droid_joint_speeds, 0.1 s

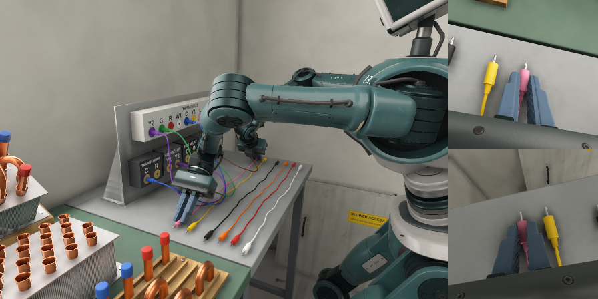R joints 95 21 -128 81 -102 94 -29, 504 -280 866, 0 -70 -71, -100 -1 0, 11. L joints 95 21 -128 81 -102 94 -28, 503 281 866, 0 71 -70, 100 0 0, 10. Torso joints 392. Base. Camera 118 815 1253, 42 -86 -30, -89 -45 2

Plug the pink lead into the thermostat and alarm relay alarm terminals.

[0.07, 0.04, 0.00, 0.14, -0.02, 0.03, 0.04, 1.00, 0.07, 0.05, -0.01, 0.15, -0.02, 0.02, 0.04, 1.00, 0.001, 0.000, 0.000, 0.00]
